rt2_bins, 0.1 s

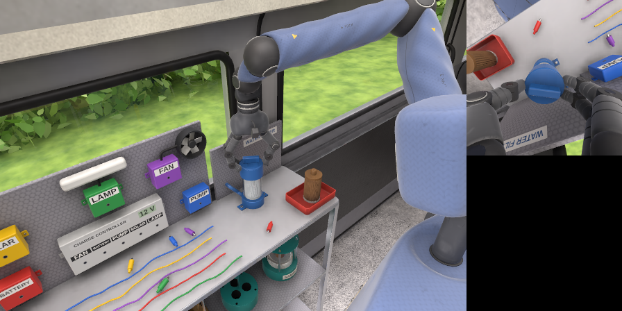R 589 -47 159, 0 0 -100, 51 86 0, 64, tips 0 -45 172, 15 42 174, -15 42 174. Camera -15 420 676, 70 -47 -54, -59 -80 -7

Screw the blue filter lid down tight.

0 128 128 128 128 128 94 172 128 128 128 128 128 128 128 128 128
